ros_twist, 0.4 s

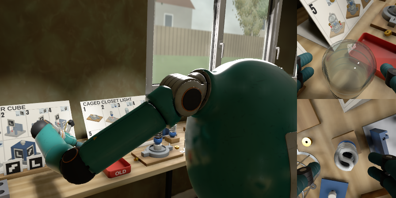R 577 -183 141, -1 1 -100, 95 -30 -2, 70, tips 0 -48 146, 12 39 147, -12 39 147. L 481 391 110, 42 -70 -58, -86 -51 1, 98, tips 0 59 145, 12 -57 147, -12 -56 147. Base. Camera -456 651 512, 83 -53 -19, -53 -85 3

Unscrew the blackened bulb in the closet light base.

right_twist: {linear: {x: 0.000, y: 0.000, z: 0.000}, angular: {x: 0.00, y: 0.00, z: 0.00}}
right_gripper: {position: 0.061}
right_thumb: {thumb_x: 0.000, thumb_y: 0.007, thumb_z: 0.000}
right_index: {index_x: 0.000, index_y: -0.012, index_z: -0.001}
right_middle: {middle_x: 0.000, middle_y: -0.013, middle_z: -0.001}
left_twist: {linear: {x: 0.003, y: -0.048, z: 0.150}, angular: {x: 0.30, y: 0.06, z: -0.20}}
left_gripper: {position: 0.099}
left_thumb: {thumb_x: 0.000, thumb_y: 0.000, thumb_z: 0.000}
left_index: {index_x: 0.000, index_y: 0.000, index_z: 0.000}
left_middle: {middle_x: 0.000, middle_y: 0.000, middle_z: 0.000}
cmd_vel: {linear: {x: 0.000, y: 0.000}, angular: {z: 0.000}}
